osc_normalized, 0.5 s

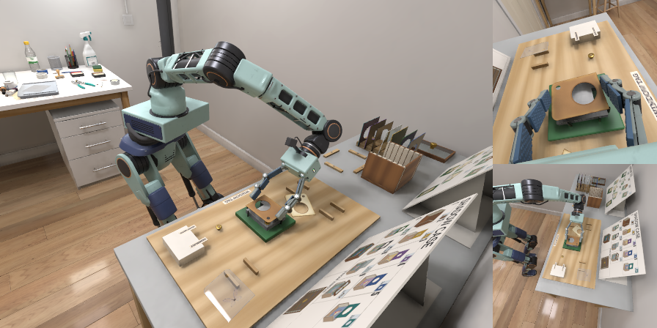R 557 -177 871, -26 -77 -58, -95 31 1, 92. Base. Camera 781 -732 1379, -40 74 -54, 86 50 5

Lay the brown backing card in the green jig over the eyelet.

[-0.005, 0.010, -0.038, -0.005, 0.000, -0.056, -0.30, 0.000, 0.000, 0.000]
